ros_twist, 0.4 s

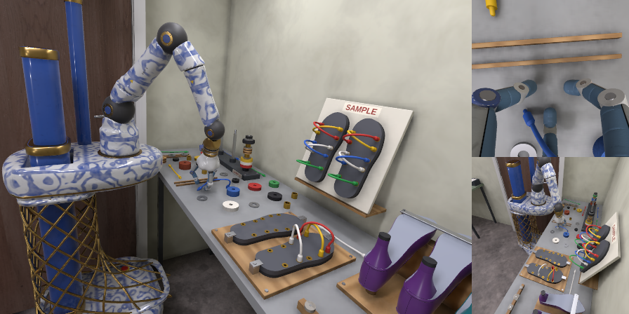R 354 -161 21, 3 30 -95, 83 -53 -14, 38, tips 0 -28 147, 24 14 147, -23 13 146. Base. Camera -63 -1070 451, 50 82 -29, 86 -49 9

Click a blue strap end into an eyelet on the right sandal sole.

twist: {linear: {x: 0.012, y: 0.035, z: 0.001}, angular: {x: -0.38, y: 0.02, z: 0.03}}
gripper: {position: 0.041}
thumb: {thumb_x: 0.000, thumb_y: 0.000, thumb_z: 0.000}
index: {index_x: 0.000, index_y: 0.000, index_z: 0.000}
middle: {middle_x: -0.003, middle_y: 0.002, middle_z: 0.002}
cmd_vel: {linear: {x: 0.000, y: 0.000}, angular: {z: 0.000}}
